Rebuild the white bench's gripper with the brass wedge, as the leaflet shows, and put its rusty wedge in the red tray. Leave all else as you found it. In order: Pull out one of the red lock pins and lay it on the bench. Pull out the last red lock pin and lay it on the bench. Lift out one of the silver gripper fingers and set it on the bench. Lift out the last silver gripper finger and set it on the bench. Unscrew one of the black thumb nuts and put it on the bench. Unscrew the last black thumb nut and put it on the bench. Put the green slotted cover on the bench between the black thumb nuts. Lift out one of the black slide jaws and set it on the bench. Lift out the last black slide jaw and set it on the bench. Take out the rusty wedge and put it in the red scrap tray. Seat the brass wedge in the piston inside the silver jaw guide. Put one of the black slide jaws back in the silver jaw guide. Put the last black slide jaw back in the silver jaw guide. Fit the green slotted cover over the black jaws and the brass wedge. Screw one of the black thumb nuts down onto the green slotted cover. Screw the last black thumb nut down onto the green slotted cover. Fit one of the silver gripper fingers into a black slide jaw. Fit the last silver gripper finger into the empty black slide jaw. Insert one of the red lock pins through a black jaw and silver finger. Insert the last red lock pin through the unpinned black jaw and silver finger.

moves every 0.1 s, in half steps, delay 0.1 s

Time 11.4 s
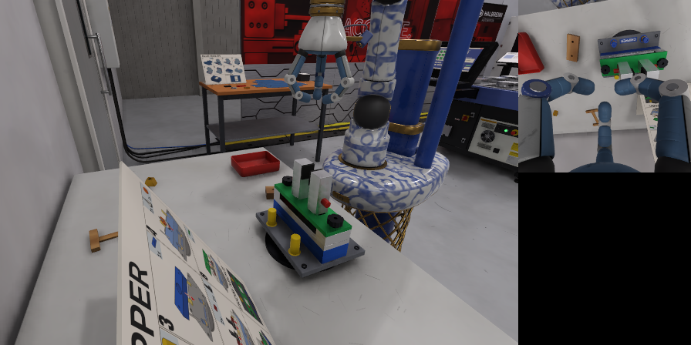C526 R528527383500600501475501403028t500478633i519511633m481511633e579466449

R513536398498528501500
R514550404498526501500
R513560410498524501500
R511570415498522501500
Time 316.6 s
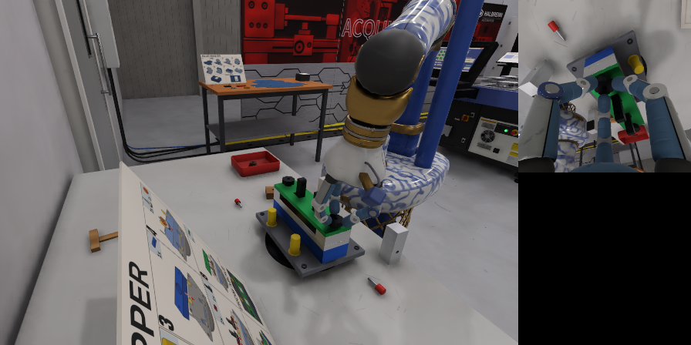C526 R533567345493599515421485560020t500481646i515510646m485508644e581491402

R500504500490612519500
R497504499491606517500t500504499i497498499m500498500
R497504499494566510500t500501500i499500500m500499500
R498506501499516503500t500499500i501502500m499499500
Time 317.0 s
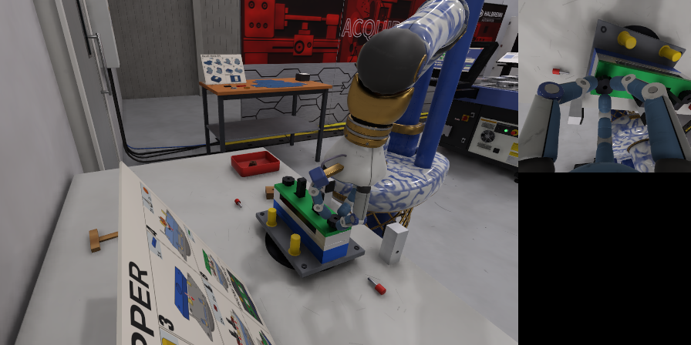C526 R533566345493599515491485598019t500481646i514507645m486509644e586493399

R500506500503460494500t500498500i502503501m498499500
R500506500506420487500t500497500i503504501
R498504501507402484500m497500500
R500504500507398484500i503502501m498502501
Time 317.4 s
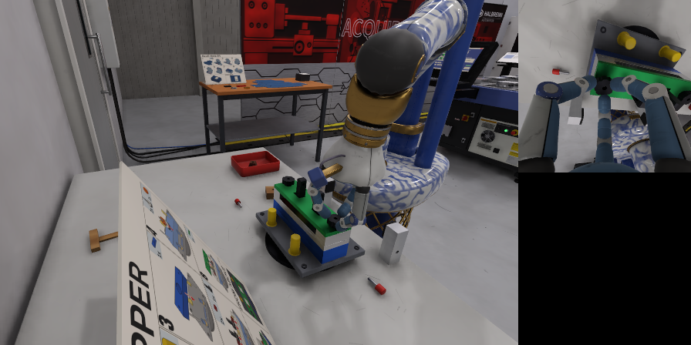C526 R533567345493599515473484595022t500479646i515510645m484508644e585493400

R498502501507398484500i502501501
R500500500507398484500i501500500
R500500500507400484500
R500500500507400484500i501500500m501500500
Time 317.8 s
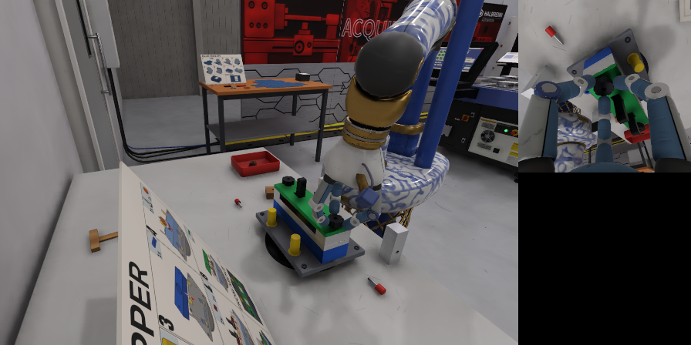C526 R533567345493599515410487542026t500478646i518511646m482510645e579490403

R500500500507400484500
R500498500507400484500e488496507
R501498502507402484500
R500500500509400483500i501501500m499500500
